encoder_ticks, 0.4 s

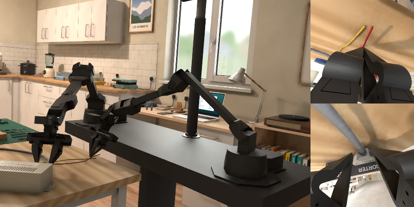R joints 44 52 62 3 29 -3, 535 2 36, 42 44 -79, -71 70 2, 38. L joints 74 52 61 -37 63 100, 323 -52 28, 55 3 -83, -15 99 -7, 0. Camera 919 977 379, -66 -74 -11, -75 66 6
2553,2635,2758,2083,2376,2015,38,2890,2641,2747,1629,2769,3187,0

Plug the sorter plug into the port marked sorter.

2555,2552,2796,2079,2418,2018,38,2880,2671,2685,1676,2810,3107,14
